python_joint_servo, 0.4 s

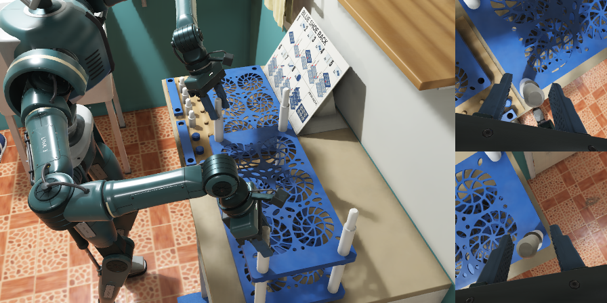R joints 61 78 -50 82 -100 76 8, 508 -550 301, 42 -4 -90, -12 -99 -1, 48. L joints 104 4 -99 96 -98 67 59, 443 -118 302, 34 -25 -91, -59 -81 0, 48. Torso joints 486. Base. Camera 390 -1112 1086, 5 73 -69, 100 -8 -1
right.servo_j([1.071, 1.368, -0.876, 1.437, -1.744, 1.321, 0.143])
right.gripper.move(0.048)
left.servo_j([1.822, 0.066, -1.733, 1.671, -1.707, 1.167, 1.038])
left.gripper.move(0.048)
torso.move(0.486)
base.move(0.000, 0.000, 0.000)

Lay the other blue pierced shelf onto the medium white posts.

right.servo_j([1.104, 1.372, -0.857, 1.443, -1.743, 1.373, 0.142])
left.servo_j([1.847, 0.077, -1.707, 1.678, -1.677, 1.191, 1.027])
